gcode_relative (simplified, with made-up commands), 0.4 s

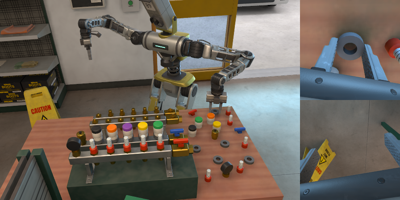R 320 -440 1099, 0 0 -100, 65 76 0, 110. L 192 430 876, 0 0 -100, -41 91 0, 42. Base. Camera 1384 872 1759, -67 -51 -54, -58 81 -5

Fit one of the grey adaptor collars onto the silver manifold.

T2 G91 G1 X38.0 Y-42.3 Z59.2 A0.0 B0.0 C0.0 S31.8
